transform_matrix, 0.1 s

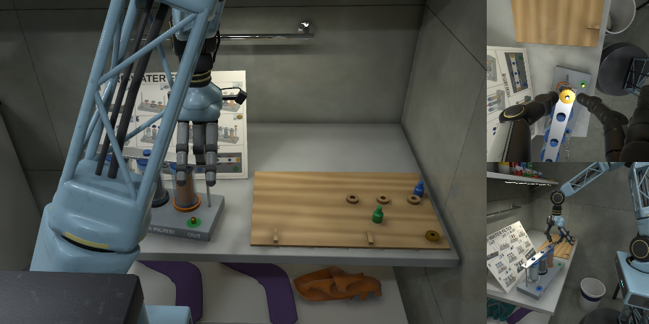R 592 -85 202, 0 0 -100, -100 -1 0, 32, tips 0 -29 176, 30 124 157, 0 26 178, -30 125 156. Base. Camera -258 -245 780, 81 7 -58, 6 -100 -3
matrix: 0.013 -1.000 -0.002 0.592 -1.000 -0.013 -0.002 -0.085 0.002 0.002 -1.000 0.202; gripper: 0.032; thumb: 0.000 -0.029 0.176; index: 0.030 0.124 0.157; middle: 0.000 0.026 0.178; ring: -0.030 0.125 0.156
base: 0.000 0.000 0.000

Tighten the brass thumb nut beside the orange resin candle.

matrix: 0.012 -1.000 -0.002 0.592 -1.000 -0.012 -0.002 -0.085 0.002 0.002 -1.000 0.201; index: 0.030 0.125 0.157; middle: 0.000 0.027 0.178
